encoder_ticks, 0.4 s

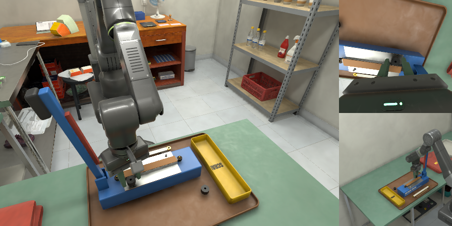R joints 3 47 84 0 49 168, 576 -90 95, 0 0 -100, 17 -99 0, 34. Torso joints 484. Base. Camera 928 -133 573, -73 35 -59, 44 90 -1
2079,2583,3006,2046,2602,3958,34,484,0,0,2048

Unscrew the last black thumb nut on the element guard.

2078,2581,3011,2044,2596,3698,19,484,0,0,2048
